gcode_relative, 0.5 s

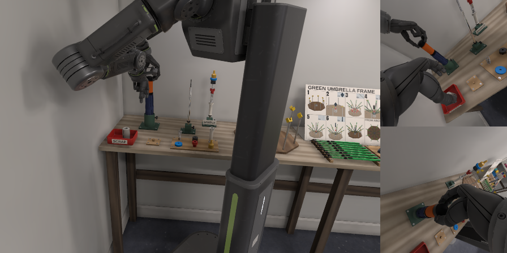R 553 -133 267, 10 19 -98, -43 -87 -21, 27, tips 12 18 105, 21 57 106, 5 59 105, -9 36 47, -18 35 43. L 402 41 231, 0 0 -100, -59 81 0, 60, tips 13 -3 104, 20 -75 105, 6 -75 105, -9 -33 56, -18 -33 50. Base. Camera -380 720 545, 56 -73 -39, -77 -63 6

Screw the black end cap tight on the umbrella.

T1 G91 G1 X0.0 Y0.0 Z0.0 A-0.1 B0.1 C0.5 S12.1
T1 M100 (thumb) -0.3 -9.3 3.1
T1 M100 (index) 1.0 4.0 0.9
T1 M100 (middle) 0.6 5.2 2.1
T2 G91 G1 X0.0 Y0.0 Z0.0 A0.0 B0.0 C0.0 S60.0
